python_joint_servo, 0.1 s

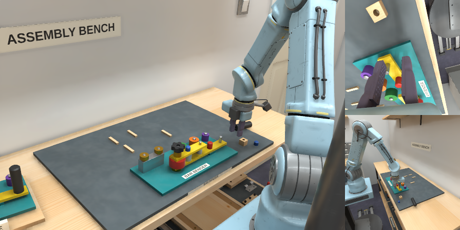R joints 52 27 20 128 -27 32 -105, 375 -225 92, 0 0 -100, -98 18 0, 26. Torso joints 497. Base. Camera -161 614 622, 64 -63 -44, -68 -73 5
arm.servo_j([0.904, 0.468, 0.348, 2.239, -0.475, 0.559, -1.827])
arm.gripper.move(0.026)
torso.move(0.497)
base.move(0.000, 0.000, 0.000)

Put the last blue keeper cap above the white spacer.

arm.servo_j([1.001, 0.516, 0.324, 2.174, -0.478, 0.577, -1.895])
